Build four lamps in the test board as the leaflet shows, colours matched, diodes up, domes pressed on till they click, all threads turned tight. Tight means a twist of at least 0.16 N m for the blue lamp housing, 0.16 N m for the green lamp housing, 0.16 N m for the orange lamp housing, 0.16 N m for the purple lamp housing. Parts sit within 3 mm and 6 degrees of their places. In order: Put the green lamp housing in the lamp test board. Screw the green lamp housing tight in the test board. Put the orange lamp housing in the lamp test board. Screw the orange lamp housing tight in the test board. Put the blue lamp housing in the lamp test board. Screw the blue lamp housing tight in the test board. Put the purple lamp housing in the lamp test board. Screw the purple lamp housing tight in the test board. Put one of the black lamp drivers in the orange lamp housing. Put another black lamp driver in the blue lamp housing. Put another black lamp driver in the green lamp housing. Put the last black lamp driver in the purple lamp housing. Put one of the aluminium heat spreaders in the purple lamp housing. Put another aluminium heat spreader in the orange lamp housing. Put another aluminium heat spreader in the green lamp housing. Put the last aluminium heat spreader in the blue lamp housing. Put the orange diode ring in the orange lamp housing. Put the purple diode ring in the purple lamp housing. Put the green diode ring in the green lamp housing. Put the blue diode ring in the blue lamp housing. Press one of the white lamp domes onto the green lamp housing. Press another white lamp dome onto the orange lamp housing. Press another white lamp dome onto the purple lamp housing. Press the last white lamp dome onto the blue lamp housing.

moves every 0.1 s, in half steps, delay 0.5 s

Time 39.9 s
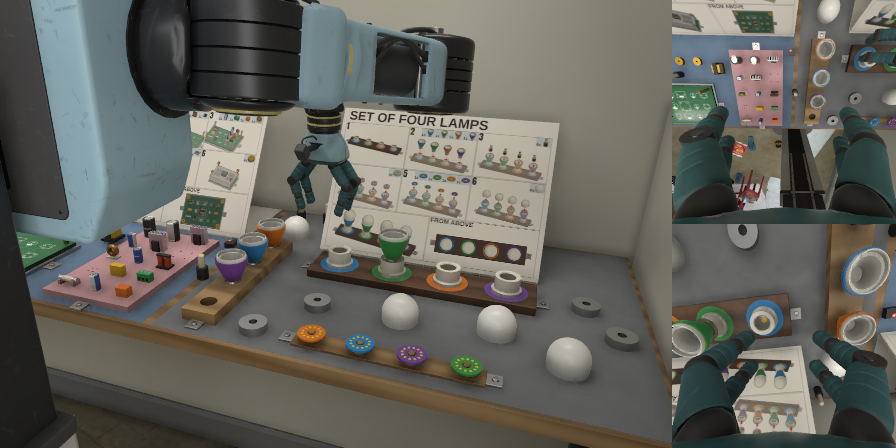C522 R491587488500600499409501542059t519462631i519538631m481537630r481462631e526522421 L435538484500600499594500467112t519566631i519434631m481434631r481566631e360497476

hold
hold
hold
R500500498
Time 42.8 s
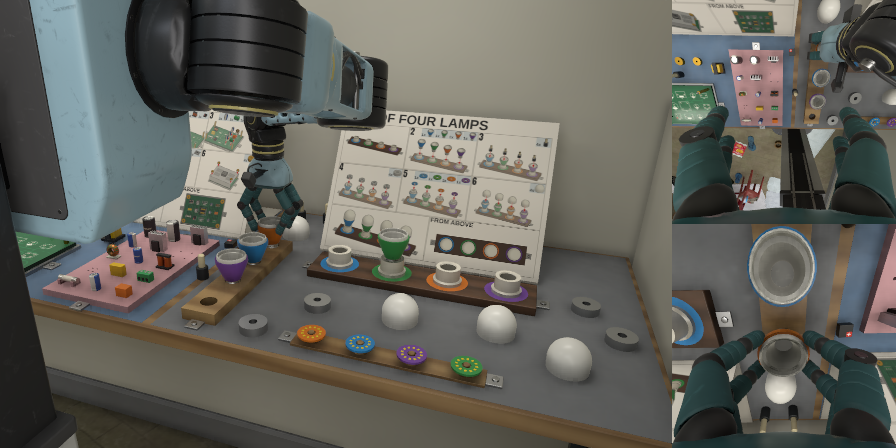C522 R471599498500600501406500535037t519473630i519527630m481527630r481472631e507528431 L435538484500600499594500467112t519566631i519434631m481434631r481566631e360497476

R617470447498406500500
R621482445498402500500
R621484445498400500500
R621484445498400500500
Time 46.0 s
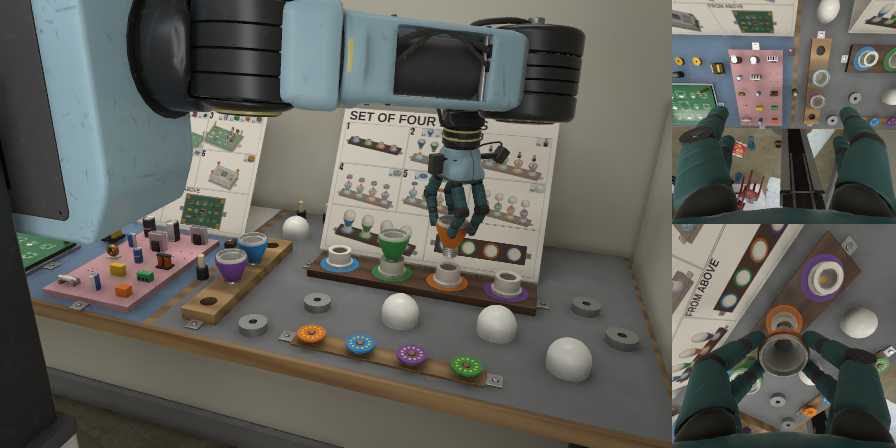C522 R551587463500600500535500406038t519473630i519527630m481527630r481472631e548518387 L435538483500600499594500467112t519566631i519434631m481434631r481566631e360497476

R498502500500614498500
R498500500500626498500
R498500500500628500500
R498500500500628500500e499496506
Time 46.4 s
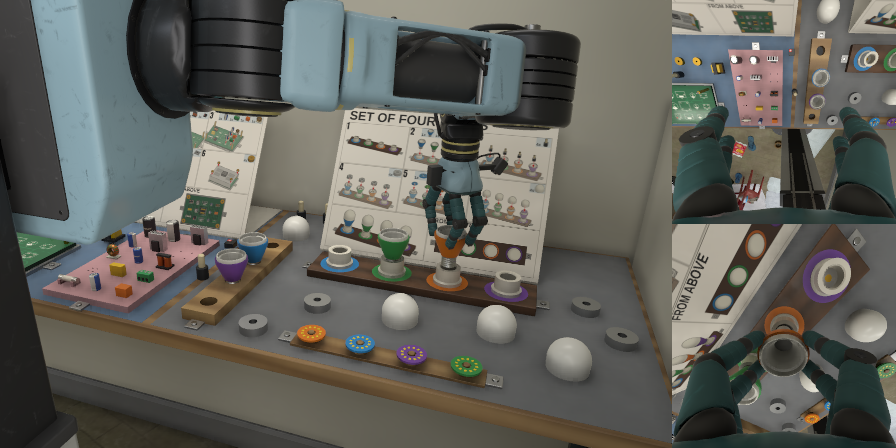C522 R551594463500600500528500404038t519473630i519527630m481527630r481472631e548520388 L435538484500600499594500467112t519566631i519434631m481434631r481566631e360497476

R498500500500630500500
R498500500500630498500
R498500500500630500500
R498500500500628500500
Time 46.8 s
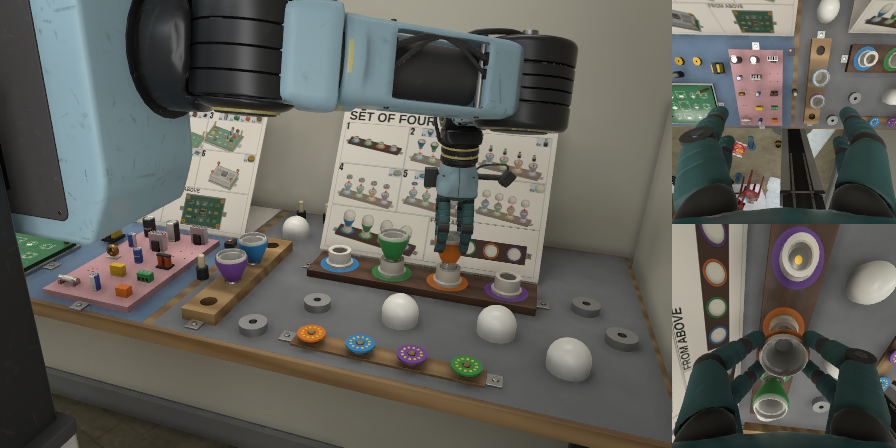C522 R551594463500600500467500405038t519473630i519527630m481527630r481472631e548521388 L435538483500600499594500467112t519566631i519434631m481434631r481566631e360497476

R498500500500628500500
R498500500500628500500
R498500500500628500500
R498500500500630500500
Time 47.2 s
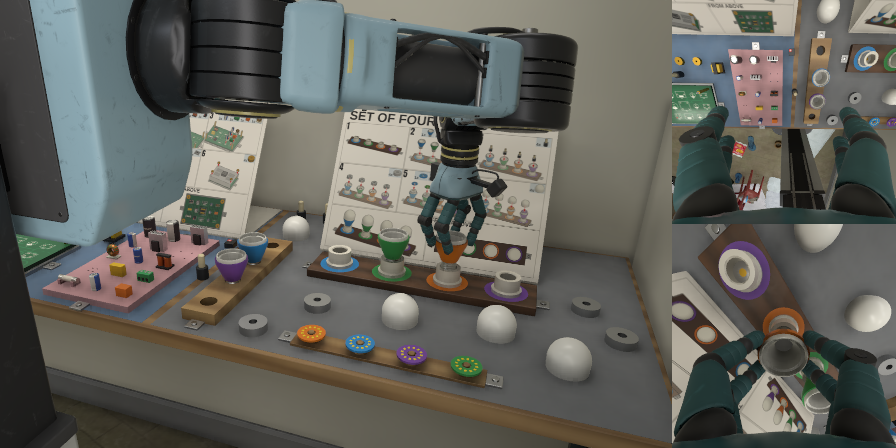C522 R551594463500600500410500456038t519473630i519527630m481527630r481472631e548520388 L435538483500600499594500467112t519566631i519434631m481434631r481566631e360497475

R498500500498630500500
R498500500498622500500e497498506
R498500498500586500500
hold
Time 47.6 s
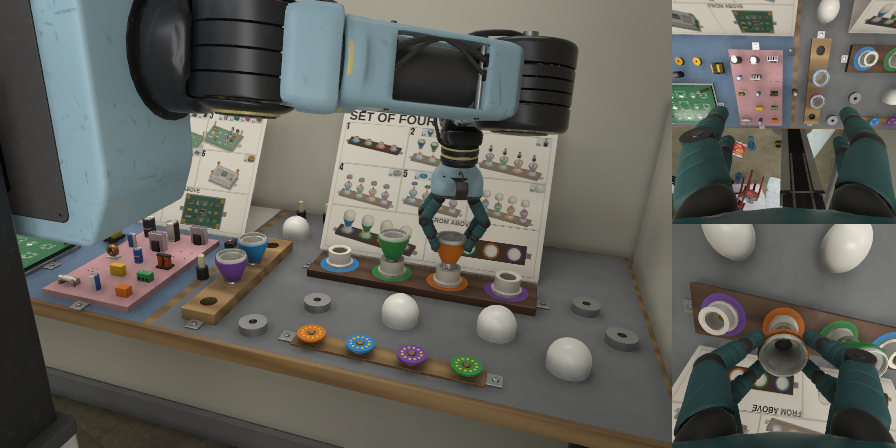C522 R551594463500600500405500531038t519473630i519527630m481527630r481472631e548521388 L435538483500600499594500467112t519566631i519434631m481434631r481566631e360497476

R498500498500514500500
hold
hold
Rt499508498i501486496m501486496r501514496
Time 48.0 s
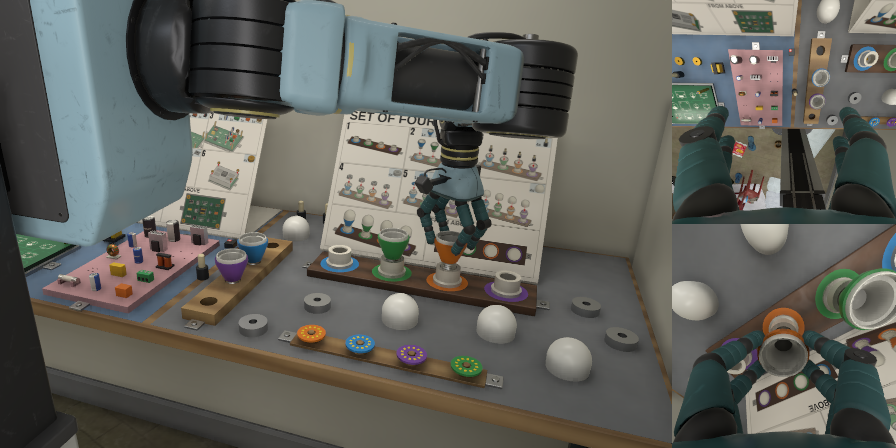C522 R551594463500600500451500587038t519473630i519527630m481527630r481472631e547521388 L435538483500600499594500467112t519566631i519434631m481434631r481566631e360497476

Rt500503499i500495499m500495499r500505499
Rt500499500i500501500m500501500r500499500
Rt500497500i500503500m500503500r500497500
Rt500496500i500504500m500504500r500496500
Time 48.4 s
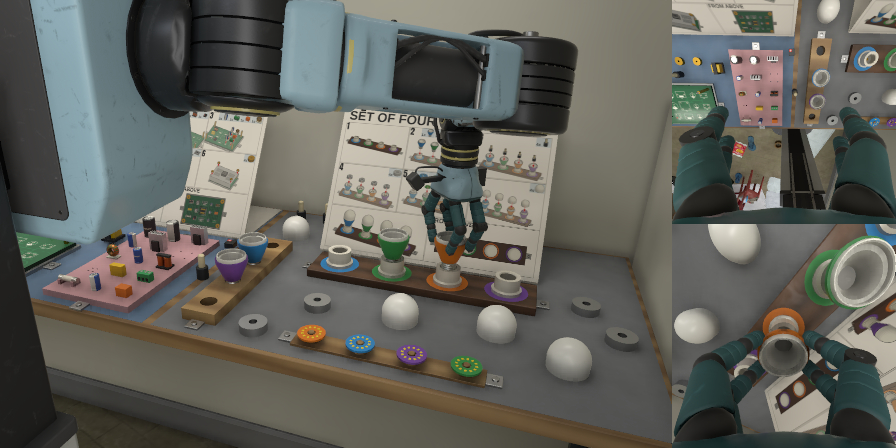C522 R551594463500600500462500593041t519471630i519529630m481528630r481470631e547521388 L435538484500600499594500467112t519566631i519434631m481434631r481566631e360497476

Rt500497500r500497500
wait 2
R498498500500492500500i500501500m500501500
R498498500500454500500t500499501i500502501m500502501
R498498500500410500500
R496498498500378500500
R496498498500366500500
R496498498500364500500
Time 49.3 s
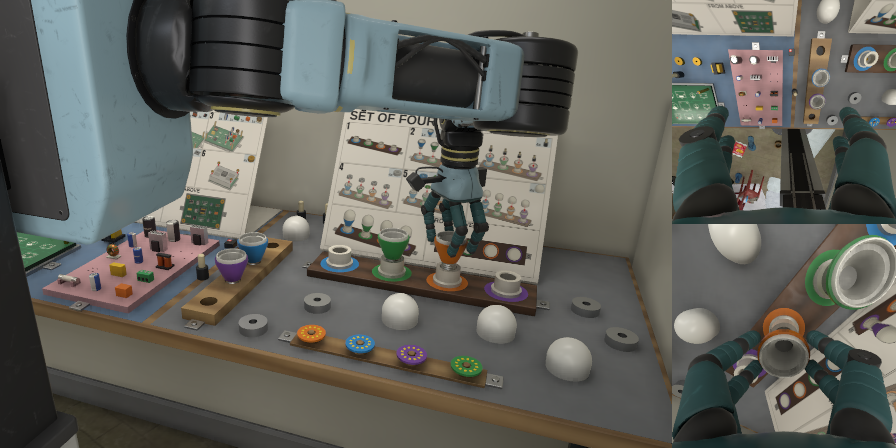C522 R551595463500600500462500592047t519468630i519531630m481531630r481468631e547521388 L435538483500600499594500467112t519566631i519434631m481434631r481566631e360497476

R498498498500364500500
R498498498502364500500
R498498498502364500500e500494502
R498498498500362500500
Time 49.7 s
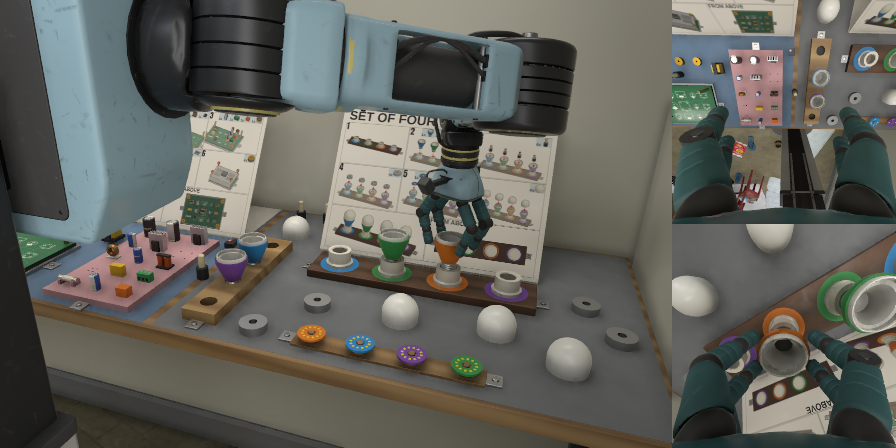C522 R551595463500600500415500552050t519467631i519533631m481533631r481468631e547521388 L435538484500600499594500467112t519566631i519434631m481434631r481566631e360497476

R498498500500362498500
R498498500500362500500
R496498500500364500500
R498498498500364500500
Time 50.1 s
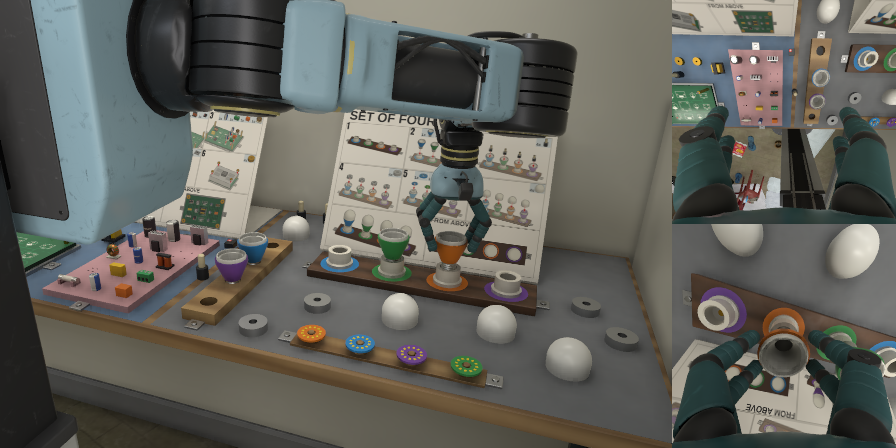C522 R551595463500600500401500483050t519467631i519533631m481533631r481468631e547521388 L435538484500600499594500467112t519566631i519434631m481434631r481566631e360497476

R498498498502364500500
R498498498502362500500
R498498500502362500500e500496502
R498498500500362500500
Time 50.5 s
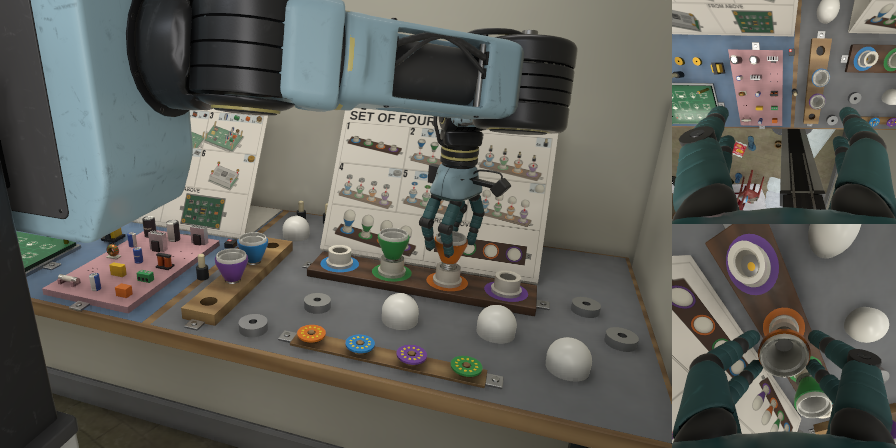C522 R551595463500600499446499416050t519467631i519533631m481533631r481468631e547520389 L435538484500600499594500467112t519566631i519434631m481434631r481566631e360497476

R498498500500364500500
R496498498500364500500
R496498498500364500500
R498498498500362500500
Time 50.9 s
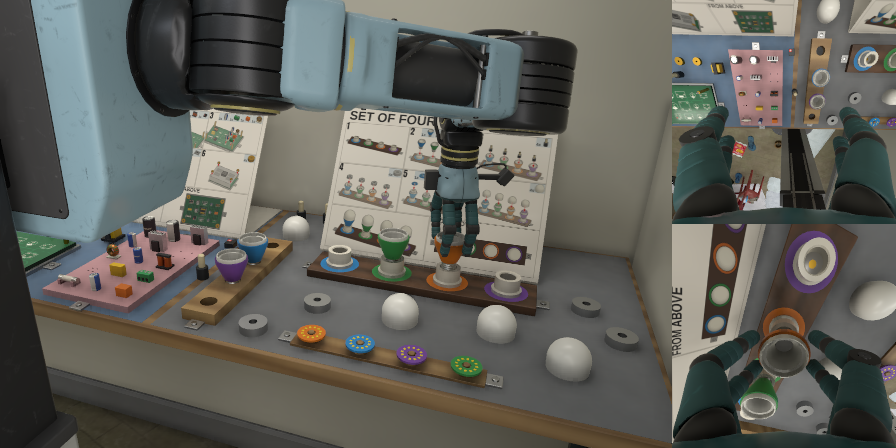C522 R551595463500600500525500403050t519467631i519533631m481533631r481468631e547520388 L435538483500600499594500467112t519566631i519434631m481434631r481566631e360497476

R498498498500362500500
R498498498500364500500e500494504
R498498498500364500500
R498498500500364502500
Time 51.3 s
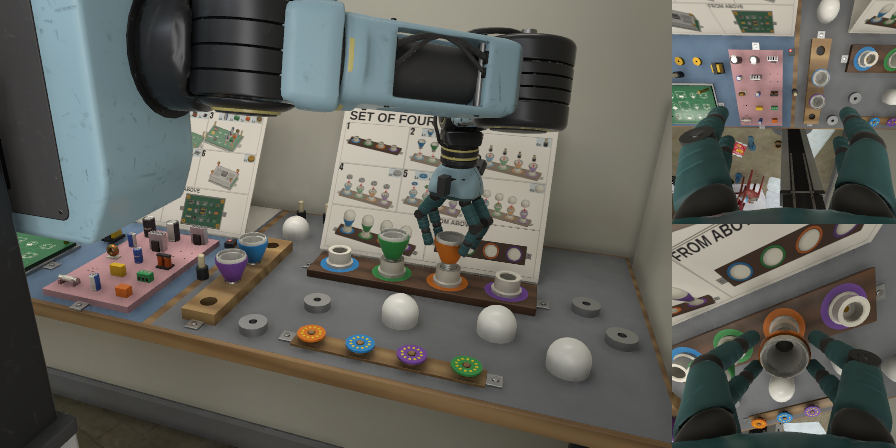C522 R551595463500600500588500453050t519467631i519533631m481533631r481468631e547520388 L435538484500600499594500467112t519566631i519434631m481434631r481566631e360497476

R498498498500370502500
R498498498500408500500
hold
hold
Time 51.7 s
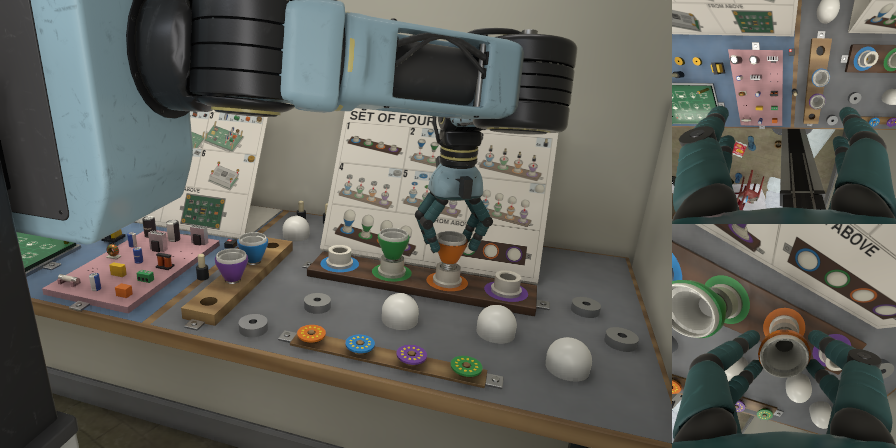C522 R551595463500600500594500533050t519467631i519533631m481533631r481468631e548519389 L435538484500600499594500467112t519566631i519434631m481434631r481566631e360497476

R498498500500498500500t499505500i500495500m500495500r500505501
hold
Rt500505500i500495500m500495500
Rt500501500i500495500m500495500r500501500
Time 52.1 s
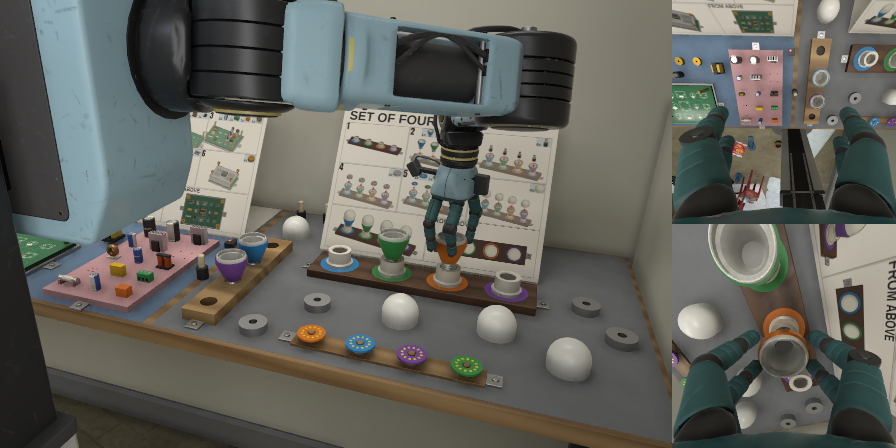C522 R551595463500600500552500585050t519467631i519533631m481533631r481468631e548520388 L435538484500600499594500467112t519566631i519434631m481434631r481566631e360497476

Rt500505498i500493498m500492498r500508498
Rt500511497i500485496m500484496r500516496
R498500498500508500500t500516495i500479493m500478493r500523492
R496498498500546500500t500515496r500522493
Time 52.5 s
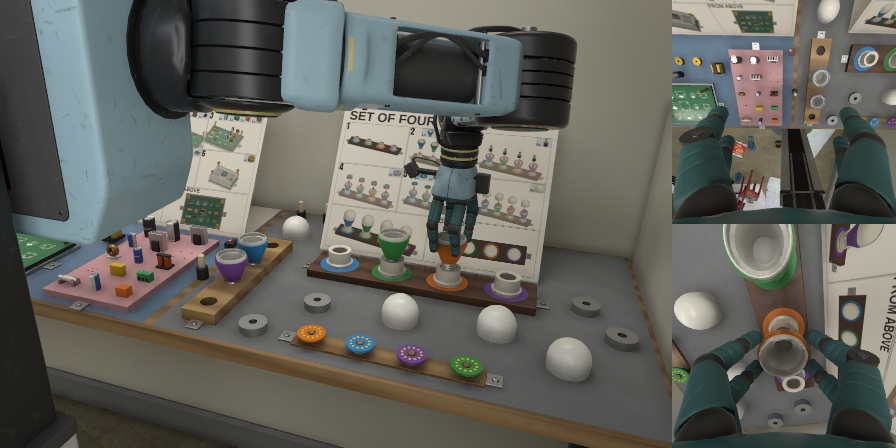C522 R551595463500600500550500587043t518471631i519530631m481530631r481470631e548520389 L435538483500600499594500467112t519566631i519434631m481434631r481566631e360497476

R498498498500590500500i500481494
R498498500500620500500
R498498500500634500500
R496498500500636500500e498496502
R496498498500638500500
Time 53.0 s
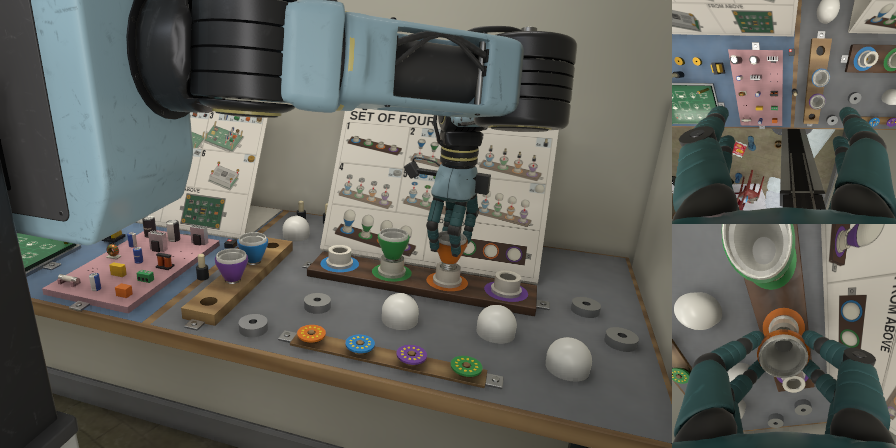C522 R551595463500600500556500583037t519473630i519526631m481527631r481473631e548520389 L435538483500600499594500467112t519566631i519434631m481434631r481566631e360497476

R496498500500636500500
R496498500500638498500
R496498500500638498500
R496498500500638498500
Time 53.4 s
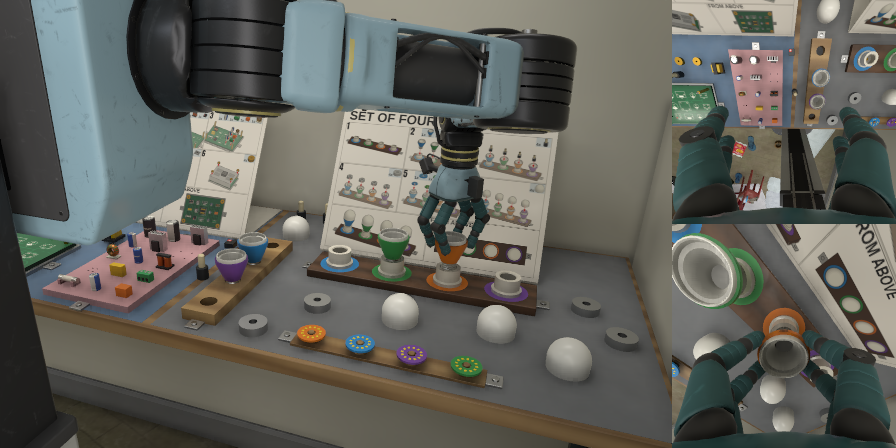C522 R551595463500600500598500521037t519473630i519526631m481527631r481473631e547520389 L435538483500600499594500467112t519566631i519434631m481434631r481566631e360497476

R498498500500636500500
R498498500500636500500e500498504
R496498500500636500500
R496498500500638498500
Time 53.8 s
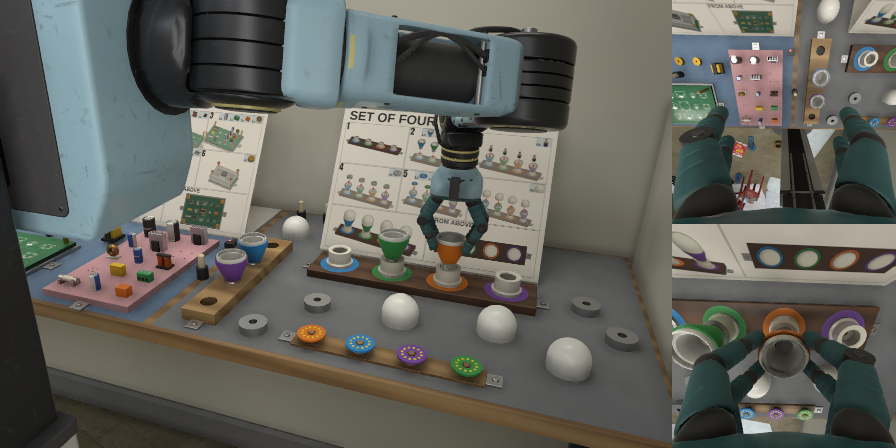C522 R551595463500600500587500451037t519473630i519526631m481527631r481473631e547520389 L435538483500600499594500467112t519566631i519434631m481434631r481566631e360497476

R496498500500638498500
R498498500500638500500
R498498500500636500500
R498498500500636500500
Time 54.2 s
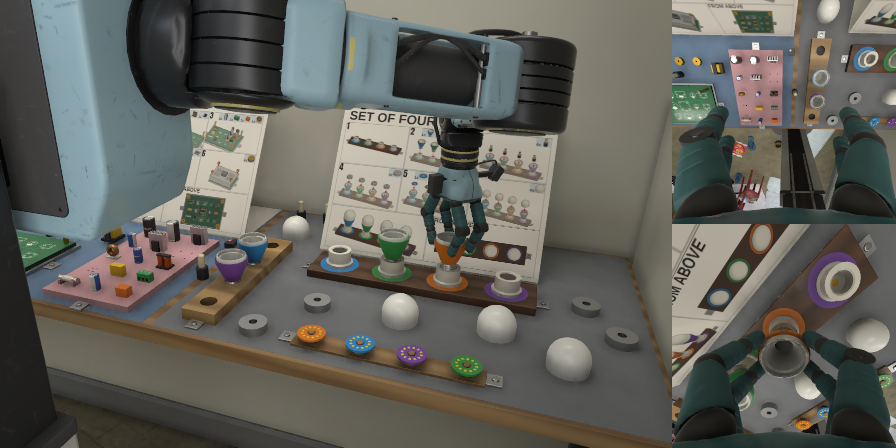C522 R551595463500600500524500403037t519473630i519526631m481527631r481473631e547520389 L435538483500600499594500467112t519566631i519434631m481434631r481566631e360497476

R496498500500638498500
R498498500500638498500e499494506
R498498500500638500500
R498498500500636500500
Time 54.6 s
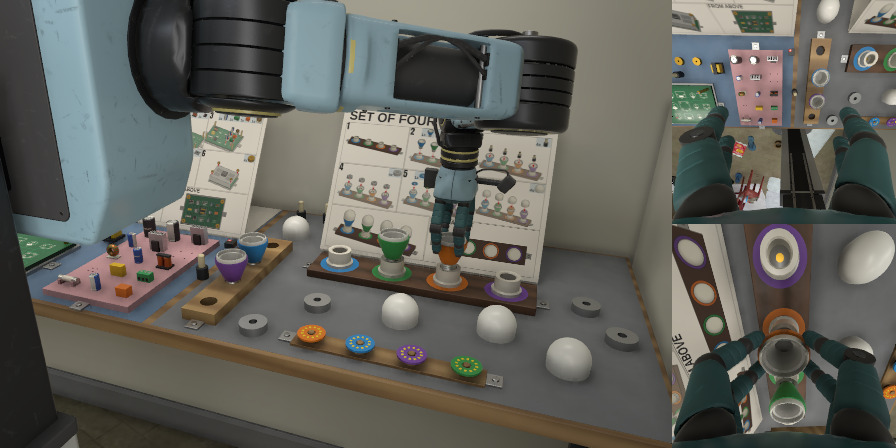C522 R551595463500600500444500417037t519473630i519526631m481527631r481473631e547521388 L435538483500600499594500467112t519566631i519434631m481434631r481566631e360497476

R498498500500638500500
R498498500500638500500
R498498500500638500500
R498498500500630500500t500510498i500485496m500484496r500516496
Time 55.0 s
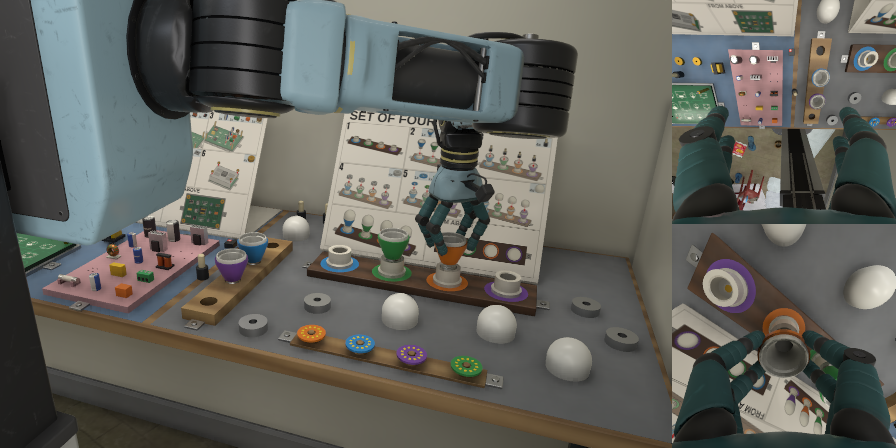C522 R551595463500600500401500485037t519473630i519526631m481527631r481473631e547520388 L435538483500600499594500467112t519566631i519434631m481434631r481566631e360497476

R498496500500590500500t500503499i500495499m500495499r500505499
R498496500500546500500t500499500i500501500m500501500r500499500
Rt500497500i500503500m500503500r500497500
R498498498500504500500t500496500i500504500m500504500r500496500
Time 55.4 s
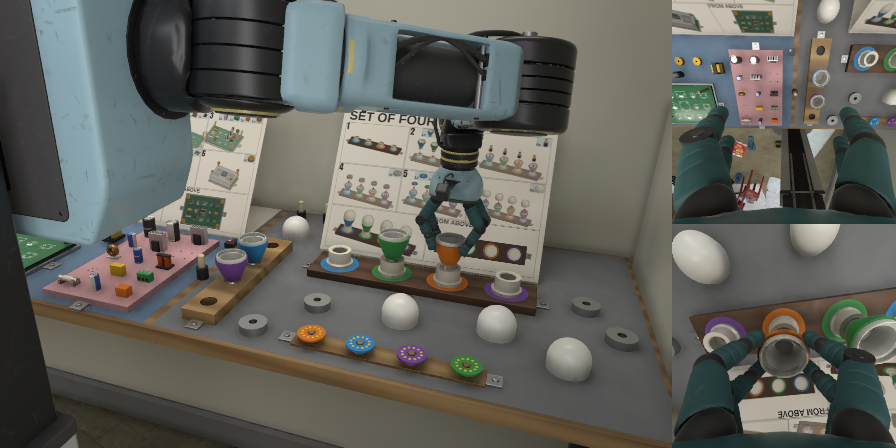C522 R551595463500600500422500563037t519473630i519526631m481527631r481473631e547521388 L435538483500600499594500467112t519566631i519434631m481434631r481566631e360497476

hold
hold
R496498498i500503500m500502500
Rr500499500
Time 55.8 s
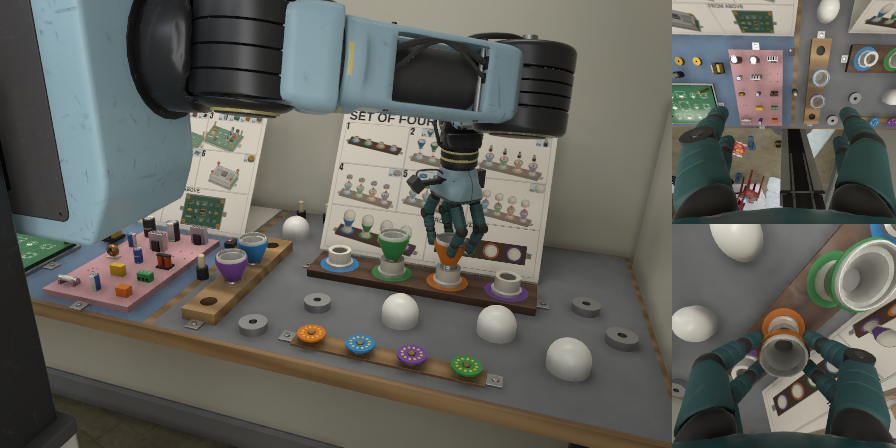C522 R551595463500600500461500592040t519471630i519527631m481528631r481471631e547521388 L435538484500600499594500467112t519566631i519434631m481434631r481566631e360497476

hold
Rm500501500
Rr500499500
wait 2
R498498500500454500500
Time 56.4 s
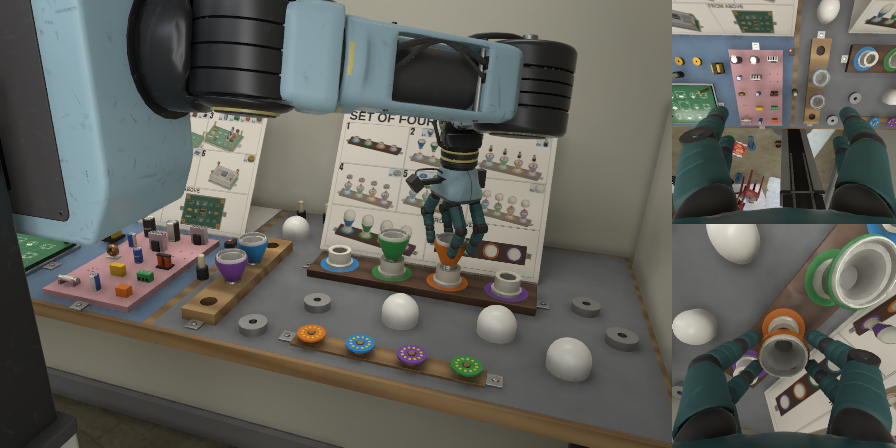C522 R551595463500600500462500593049t519468630i519532631m481532631r481468631e547521388 L435538484500600499594500467112t519566631i519434631m481434631r481566631e360497476

R498498500500408500500
R498498498500374500500
R498498498500366500500
R498498498500364500500e499492508
R498498498500362500500
R498498500500362500500
R496498500500362500500
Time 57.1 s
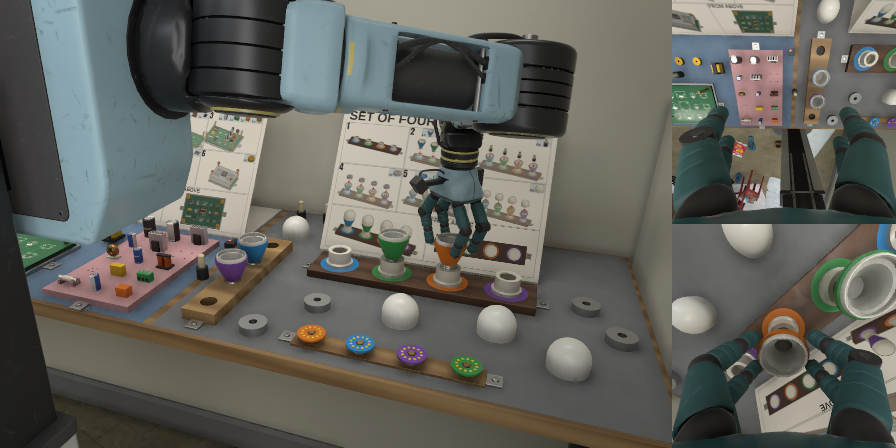C522 R551595463500600500435500576049t519468630i519533631m481533631r481467631e547521388 L435538484500600499594500467112t519566631i519434631m481434631r481566631e360497476

R496498500502364500500
R496498498502364500500
R498498498502364500500
R498498498500362498500
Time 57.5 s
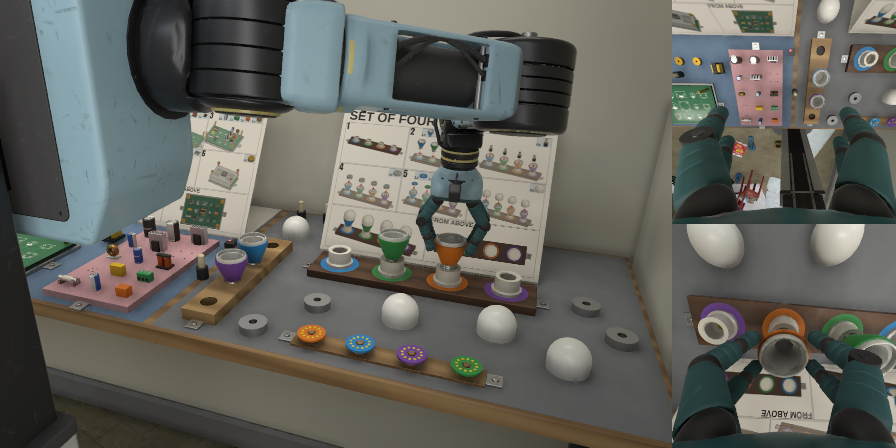C522 R551595463500600500400500493049t519468630i519533631m481533631r481467631e547520389 L435538483500600499594500467112t519566631i519434631m481434631r481566631e360497476

R498498498500362498500
R498498498500362500500
R498498498500364500500e499492508
R498498498500364500500
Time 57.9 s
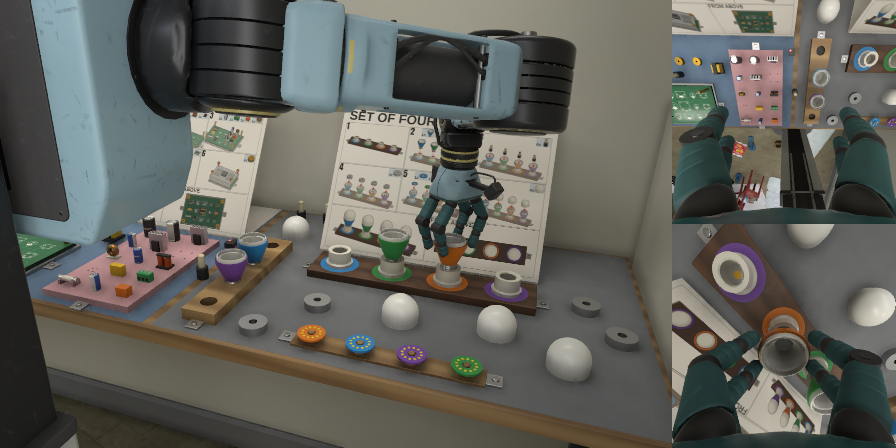C522 R551595463499600500429500429049t519468630i519533631m481533631r481467631e547521388 L435538484500600499594500467112t519566631i519434631m481434631r481566631e360497476

R498498500502364500500
R498498500502362500500
R498498500500362500500
R498498498500362500500
